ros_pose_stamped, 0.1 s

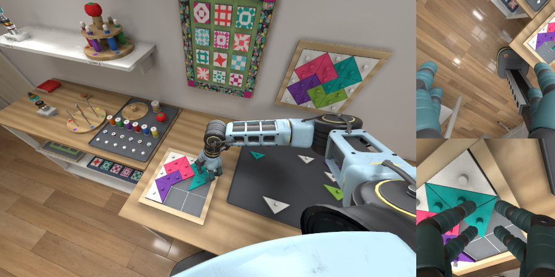R 406 -132 71, -5 15 -99, -95 -32 0, 21, tips 19 -19 131, 19 18 131, -19 18 130, -19 -18 131. L 472 392 552, 0 0 -100, 0 -100 0, 112, tips 19 66 131, 19 -66 131, -19 -66 131, -19 66 131. Base. Head -21 52. Camera 124 -26 685, 57 -22 -79, -36 -93 0
right_pose: {position: {x: 0.4061, y: -0.1316, z: 0.0711}, orientation: {x: -0.809, y: 0.583, z: 0.067, w: 0.046}}
right_gripper: {position: 0.0209}
right_thumb: {thumb_x: 0.0188, thumb_y: -0.0186, thumb_z: 0.1305}
right_index: {index_x: 0.0186, index_y: 0.0185, index_z: 0.1309}
right_middle: {middle_x: -0.0186, middle_y: 0.0183, middle_z: 0.1305}
right_ring: {ring_x: -0.0186, ring_y: -0.0183, ring_z: 0.1306}
left_pose: {position: {x: 0.4720, y: 0.3916, z: 0.5525}, orientation: {x: 1.000, y: 0.000, z: -0.001, w: 0.001}}
left_gripper: {position: 0.1117}
left_thumb: {thumb_x: 0.0186, thumb_y: 0.0661, thumb_z: 0.1311}
left_index: {index_x: 0.0186, index_y: -0.0661, index_z: 0.1310}
left_middle: {middle_x: -0.0186, middle_y: -0.0661, middle_z: 0.1310}
left_ring: {ring_x: -0.0186, ring_y: 0.0661, ring_z: 0.1310}
base: {forward: 0.0000, left: 0.0000, turn_left: 0.000}
head: {pan: -0.368, tilt: 0.908}

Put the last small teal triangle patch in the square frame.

right_pose: {position: {x: 0.4101, y: -0.1974, z: 0.0716}, orientation: {x: -0.849, y: 0.518, z: 0.090, w: 0.053}}
right_gripper: {position: 0.0212}
right_thumb: {thumb_x: 0.0188, thumb_y: -0.0194, thumb_z: 0.1305}
right_index: {index_x: 0.0186, index_y: 0.0184, index_z: 0.1309}
right_middle: {middle_x: -0.0186, middle_y: 0.0179, middle_z: 0.1305}
right_ring: {ring_x: -0.0186, ring_y: -0.0177, ring_z: 0.1306}
left_pose: {position: {x: 0.4719, y: 0.3913, z: 0.5526}, orientation: {x: 1.000, y: 0.000, z: -0.001, w: 0.000}}
base: {forward: -0.0002, left: -0.0001, turn_left: 0.000}
